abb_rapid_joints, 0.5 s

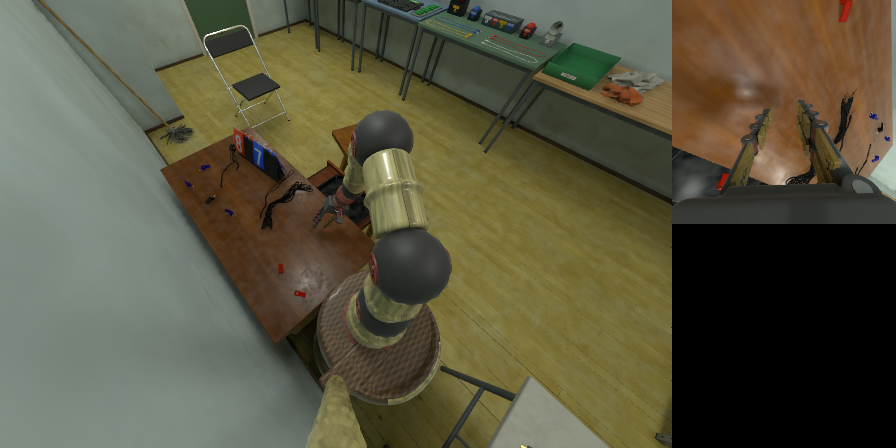R joints 32 5 64 88 56 35 -49, 483 -129 179, 27 39 -88, 48 73 48, 41. Torso joints 250. Base. Camera 29 146 1070, 39 -32 -86, -63 -78 0
MoveAbsJ [32.3,5.1,63.9,88.1,56.4,35.0,-49.3], vmax, fine, tool0;
g_MoveTo 40.6;
Set_torso [249.5];
Set_base [0.0,0.0,0.0];

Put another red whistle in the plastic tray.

MoveAbsJ [6.3,5.2,48.8,106.9,35.9,21.5,-11.5], vmax, fine, tool0;
